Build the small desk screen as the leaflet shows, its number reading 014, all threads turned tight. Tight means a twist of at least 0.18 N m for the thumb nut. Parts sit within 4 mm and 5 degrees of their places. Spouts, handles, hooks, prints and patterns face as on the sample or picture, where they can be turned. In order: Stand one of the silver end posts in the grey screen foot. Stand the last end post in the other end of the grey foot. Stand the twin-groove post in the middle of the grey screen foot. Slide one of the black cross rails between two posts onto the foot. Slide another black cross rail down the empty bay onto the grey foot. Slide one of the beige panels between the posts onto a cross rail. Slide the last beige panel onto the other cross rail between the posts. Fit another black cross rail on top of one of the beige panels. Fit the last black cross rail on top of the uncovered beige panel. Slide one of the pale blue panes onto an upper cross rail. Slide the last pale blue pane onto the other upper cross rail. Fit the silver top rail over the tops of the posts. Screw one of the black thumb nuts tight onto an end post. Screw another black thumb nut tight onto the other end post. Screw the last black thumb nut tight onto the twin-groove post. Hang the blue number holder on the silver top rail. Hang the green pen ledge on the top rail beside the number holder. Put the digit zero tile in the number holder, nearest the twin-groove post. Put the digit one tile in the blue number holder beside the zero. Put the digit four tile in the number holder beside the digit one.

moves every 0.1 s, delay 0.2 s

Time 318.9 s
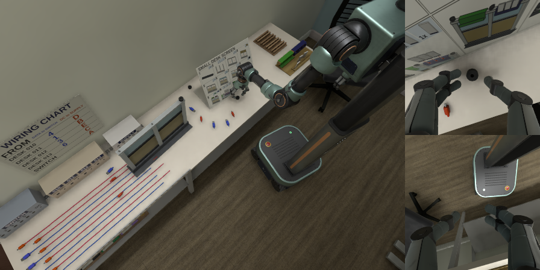C564 R725799489499600493412496453045t500469645i512530646m488530646e765708431 L561809476498600499597502523041t500530646i512472647m488472647e604728413

L501506499t500492498i500506499m500507499
L500511499t500497499i500502499m500503499
L500513499501500501500t500492498i500506499m500507499
L500510499t500502501i500499501m500499501
L501506499t500499501i500502501m500502501
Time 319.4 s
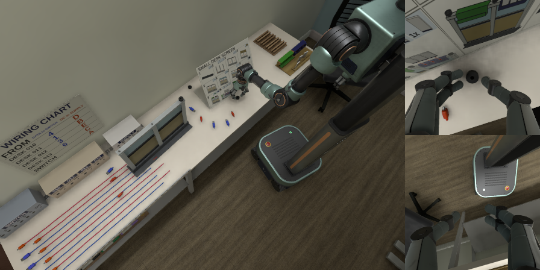C564 R725799489499600493412496453045t500469645i512530646m488530646e765708431 L561813475498600499597502523032t500525644i512475646m488476646e604728413

L500502500t500498502i500503501m500503501
Lm500505500
L500500500t500496500i500505500m500506500
Lt500496500i500505500
Lt500496499i500502499m500502499
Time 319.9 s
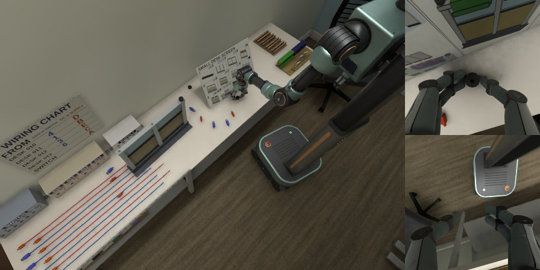C564 R725799489499600493412496453045t500469645i512530646m488530646e765708431 L561815475497600500597503523025t500521646i512479647m488480647e604728414

Lt500489496i500507498m500508497
Lt500483493i500511496m500513495
hold
Lt500487495m500514495
Lt500488495i500508497m500513495
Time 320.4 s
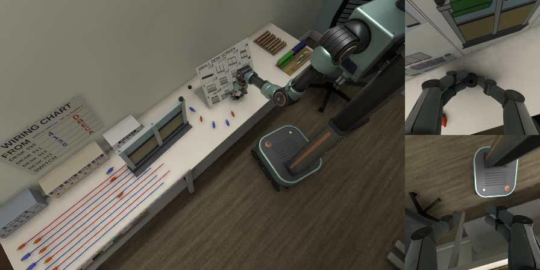C564 R725799489499600493412496453045t500469645i512530646m488530646e765708431 L561816475497600500597503523016t500516644i512484646m488482646e604728414

Lt500490496i500507498m500512496
L501496499
L501492499t500490497i500506498m500511497
L500483498500499500500t500491497
L499473497500497500500
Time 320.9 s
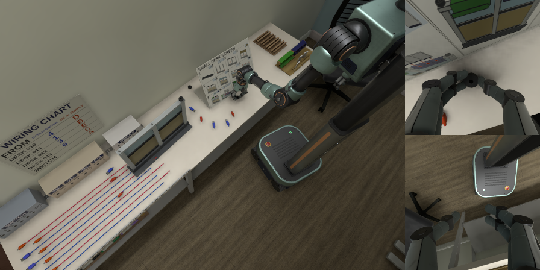C564 R725799489499600493412496453045t500469645i512530646m488530646e765708431 L561815475497600500597503523016t500517645i512484646m488483646e604728414

L499465493501492500500t500491497m500510497
L499463488501488499500t500492497i500504499m500509497
L498462484501484499500t500493497m500508497
L497463482501481499500t500493498i500503499
L497463481501479499500t500494498
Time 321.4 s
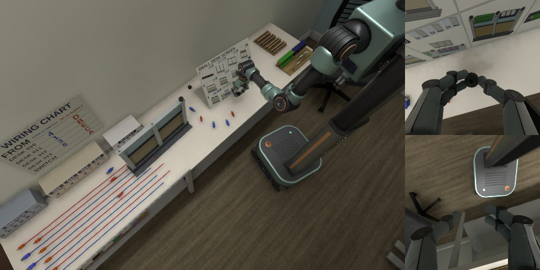C564 R725799489499600493412496453045t500469645i512530646m488530646e765708431 L560799472497600501594502535017t500517645i512484646m488483647e602727406

L498463481502480499500m500507498
L498464481502480499500
L498464480501480499500
L497464481501480499500
L497464482501480498500i500502499
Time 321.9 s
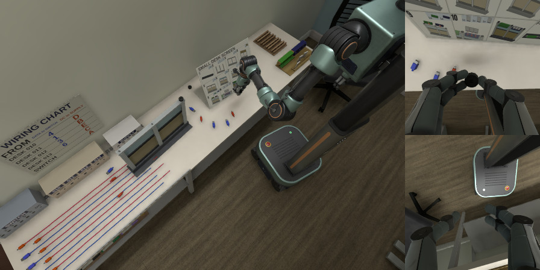C564 R725799488499600493412496453045t500469645i512530646m488530646e765708431 L559780462498600503574500567017t500518645i512484646m488483647e591719388

L498467483501482498500
L498471485501484499500
L499478489501488499500
L500484493501491499500
L501491497500495499500
